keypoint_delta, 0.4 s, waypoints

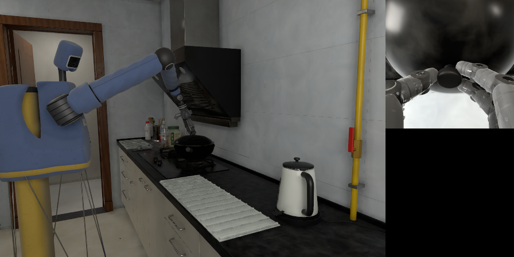R -8 248 1894, 34 94 8, -24 0 97, 27, tips 0 -29 176, 15 19 178, -15 24 178. Base. Camera 496, 0 12 99, 100 2 0

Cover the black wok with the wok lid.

R499514501496501513503500486t500525490i500482493m500478492 B500499500
